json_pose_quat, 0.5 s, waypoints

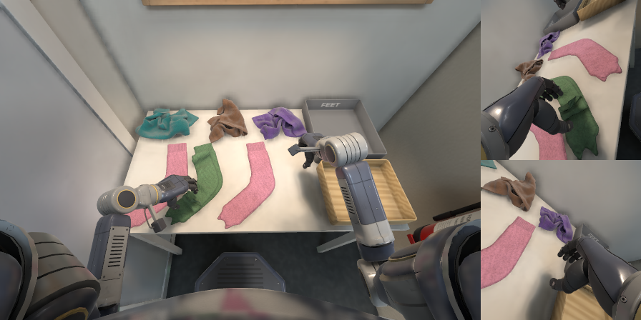R 465 -219 944, 0 0 -100, 100 1 0, 50, tips 15 14 125, 21 79 126, 4 79 125, -13 80 122, -27 82 110. L 345 188 867, 6 -6 -100, -72 69 -8, 60, tips 15 -9 125, 21 -84 126, 4 -84 125, -13 -85 122, -28 -87 109. Base. Head 0 58. Camera 101 0 1509, 53 0 -85, 0 -100 0
{"right": {"position": [0.465, -0.219, 0.944], "rotation": [0.002, 0.703, 0.711, 0.002], "gripper": 0.050, "thumb": [0.015, 0.014, 0.125], "index": [0.021, 0.079, 0.126], "middle": [0.004, 0.079, 0.125], "ring": [-0.013, 0.080, 0.122], "little": [-0.027, 0.082, 0.110]}, "left": {"position": [0.345, 0.188, 0.867], "rotation": [0.015, -0.393, 0.919, -0.038], "gripper": 0.060, "thumb": [0.015, -0.009, 0.125], "index": [0.021, -0.084, 0.126], "middle": [0.004, -0.084, 0.125], "ring": [-0.013, -0.085, 0.122], "little": [-0.028, -0.087, 0.109]}, "base": [0.000, 0.000, 0.000], "head": [-0.001, 1.012]}

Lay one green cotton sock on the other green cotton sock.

{"right": {"rotation": [0.002, 0.702, 0.712, 0.002], "middle": [0.004, 0.080, 0.125]}, "left": {"position": [0.338, 0.198, 0.866], "gripper": 0.041, "thumb": [0.015, -0.019, 0.125], "index": [0.021, -0.073, 0.126], "middle": [0.004, -0.073, 0.125], "ring": [-0.013, -0.074, 0.122], "little": [-0.027, -0.075, 0.109]}}
